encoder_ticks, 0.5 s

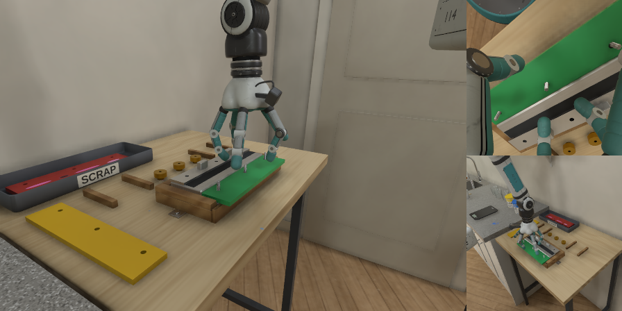R joints 20 41 122 0 22 -1, 438 -136 84, -7 3 -100, 94 -33 -8, 79, tips 0 -48 146, 112 -36 130, 28 38 147, -28 38 146, -111 -36 131. Torso joints 882. Base. Camera 367 396 258, 18 -93 -32, -98 -20 3
2274,2515,3431,2052,2294,2035,79,0,-48,146,112,-36,130,28,38,147,-28,38,146,-111,-36,131,882,0,0,2048

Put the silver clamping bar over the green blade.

2264,2438,3483,2054,2277,2034,119,0,-69,146,113,-36,129,41,55,147,-40,56,147,-113,-37,129,882,0,0,2048
